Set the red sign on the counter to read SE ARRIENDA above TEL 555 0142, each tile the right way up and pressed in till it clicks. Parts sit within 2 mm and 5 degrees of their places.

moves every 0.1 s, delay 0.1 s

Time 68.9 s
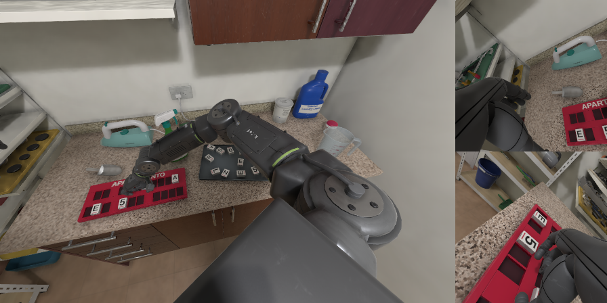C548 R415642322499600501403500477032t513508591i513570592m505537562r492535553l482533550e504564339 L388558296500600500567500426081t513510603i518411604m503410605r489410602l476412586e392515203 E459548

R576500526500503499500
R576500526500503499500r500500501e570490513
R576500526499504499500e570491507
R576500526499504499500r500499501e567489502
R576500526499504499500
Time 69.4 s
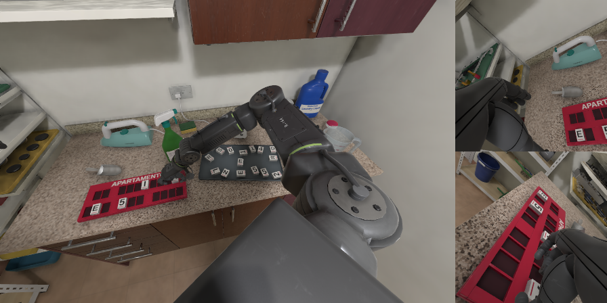C548 R446641334499600501402500483032t513508591i513570592m505537562r492535555l482533550e533559347 L388557296500600500567500426081t513510603i518411604m503410605r489410602l476412586e392515203 E459548

R575500526500504500500
R575500525500504500500
R575500526500504499500
R575500526500503499500
R575500526500503499500
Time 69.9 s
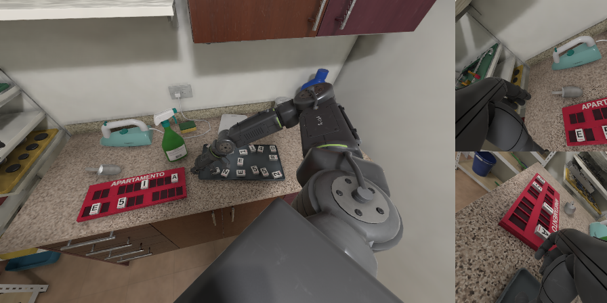C548 R477640345499600500401499489032t513508591i513570592m505537562r492534555l482533550e562556343 L387557296500600500567500426081t513510603i518411604m503410605r489410602l476412586e392514203 E459548

R575500526500504499500
R575500526500504499500
R575500527500504499500
R575500526500504500500
R574502527500504500500
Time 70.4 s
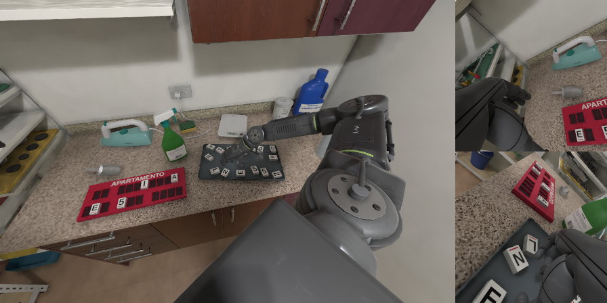C548 R508640357500600500400500494032t513508591i513570592m505537562r492534555l482533550e585557330 L387557296500600500567500426081t513510603i518411604m503410605r489410602l476412586e391514203 E459548

R574505526500504500500
R573508526500503499500
R572509526500503499500
R566509524501503499500
R558510520501503500500
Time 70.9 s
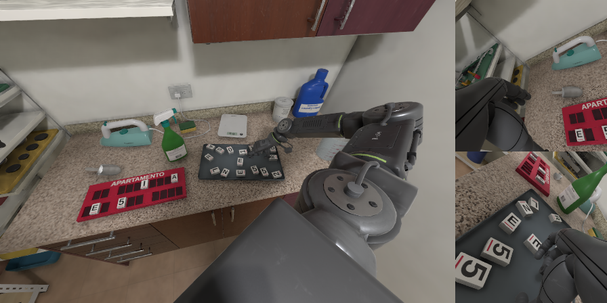C548 R539643369500600499400500499032t513508591i513570592m505537562r492534555l482533550e594556321 L387557296500600500567500426081t513510603i518411604m503410605r489410602l476412586e391514203 E459548

R543509514
R529509509500502499500
R515505505
hold
R502500500
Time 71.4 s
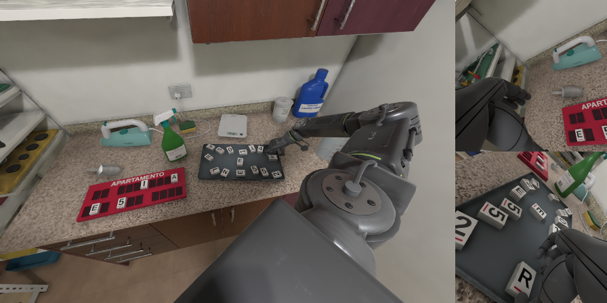C548 R557647376500600500400500503032t513508591i513570592m505537562r492534555l482533550e593556322 L387557296500600500567500426081t513510603i518411604m503410605r489410602l476412586e391514203 E459548

hold
hold
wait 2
R499499498
R498499497
R498499497
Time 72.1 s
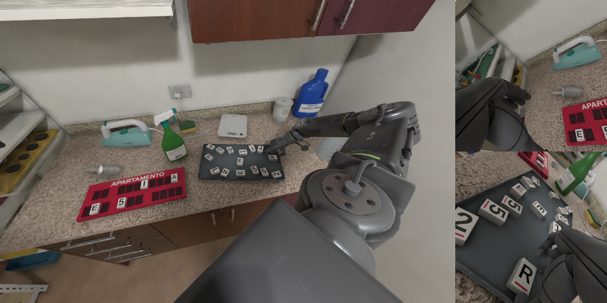C548 R557647376500600500400500503032t513508591i513570592m505537562r492534555l482533550e593557322 L387557296500600500567500426081t513510603i518411604m503410605r489410602l476412586e391514203 E459548

hold
R499499498
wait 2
R500506499501498500500t500501499i500500499
R500511500501497500500t500505499i500496499
R500511500
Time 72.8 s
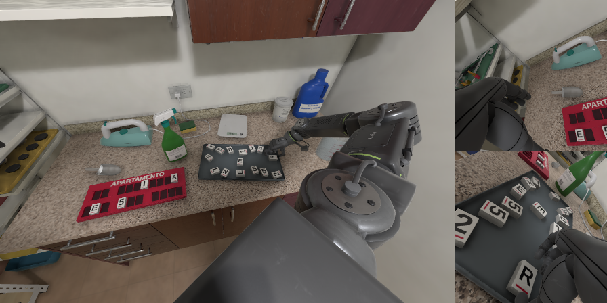C548 R557647376500600500400500503032t513509591i513570592m505537562r492534555l482533550e593557323 L387557296500600500567500426081t513510603i518411604m503410605r489410602l476412586e391514203 E459548

R500506500500498500500t500504500i500495500
Rt501505500i501495500
Ri501495500
Rt500501500i500498500
Rt500506499i501492498m500500498r500500498l500500499
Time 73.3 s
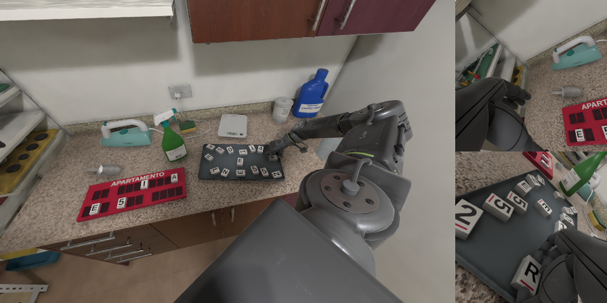C548 R557651376500600500400500500023t513514591i514564592m505537562r492534555l482533550e591558325 L387557296500600500567500426081t513510603i518411604m503410605r489410602l476412586e391514203 E459548

Rt501513497i502487495m500500497l500500498
Rt501515496i502485494r500500497l501500498
Rt501515496i502485494m500500497l501500498
Rt502516495r500500498l501500498
R500495498m500500497r500500498l500500498
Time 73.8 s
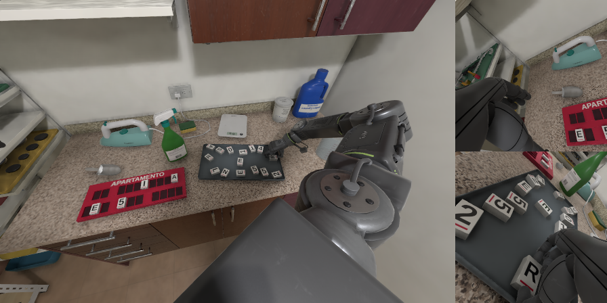C548 R557650376500600500400500500022t513515591i514563591m505537558r492534552l483533547e590558325 L387557296500600500567500426081t513510603i518411604m503410605r489410602l476412586e391514203 E459548

R500487498t501516495r500500498l500500498
R495480497500502500500
R485477494500504500500i503484494m500500498r499500498l500500498
R470479490500507500500
R454482486500511500500
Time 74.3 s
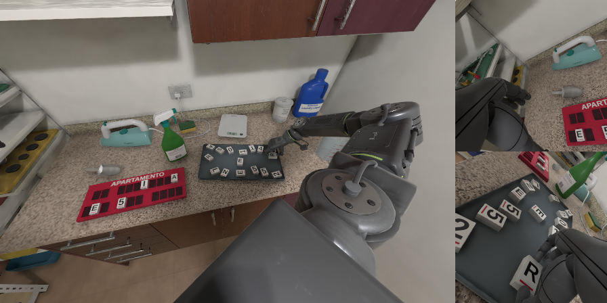C548 R552644375501600500400501504022t514515591i514563591m505537555r492533549l482533544e594556321 L387557296500600500567500426081t513510603i518411604m503410605r489410602l476412586e391514203 E459548

R441487483500514500500m500501498r500501499l500501499
R432492481500517501500
R427496480500518501500
R426498479500518501500
R427498478500518501500r500501499l500501499
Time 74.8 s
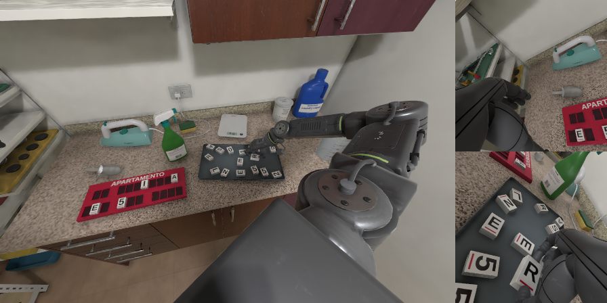C548 R529641368501600500403501524023t514515591i514563591m505538553r492534548l482534543e594555321 L387557296500600500567500426081t513510603i518411604m503410605r489410602l476412586e391514203 E459548

R428498479500517501500
R429498479501518501500e467510529
R427498480501518501500
R425498480502519501500
R424499480501519501500
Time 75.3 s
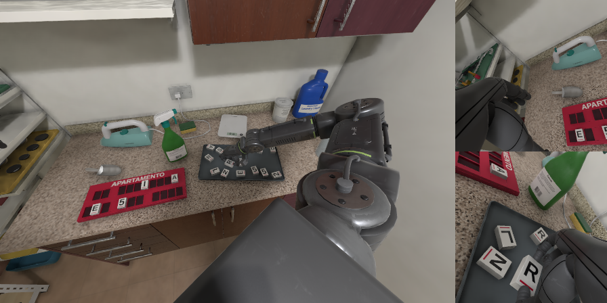C548 R498642359501600499412502547023t513515591i514563591m505538553r492535547l482535543e583559331 L387558296500600500567500426081t513510603i518411604m503410605r489410602l476412586e391515203 E459548

R424498480501520502500
R424498480501520502500
R424498479501519501500e425525520
R425498479501519500500
R425498479501519500500
